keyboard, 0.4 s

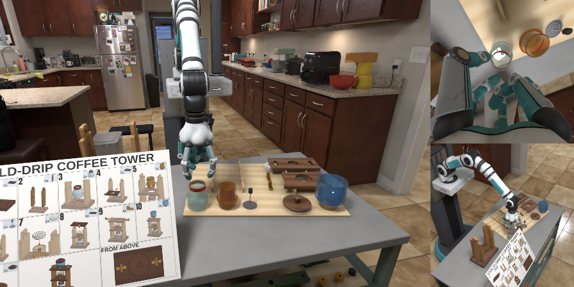R -61 350 682, -1 100 0, 19 0 -98, 84, tips 0 -47 146, -19 6 97, 31 42 149, -31 42 149, -12 -4 141. Base. Camera 502, -1 37 93, 100 2 0

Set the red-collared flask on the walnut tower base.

> f6 x6 middle -2 -2 -1 ring 3 -3 -2 little 10 3 -5
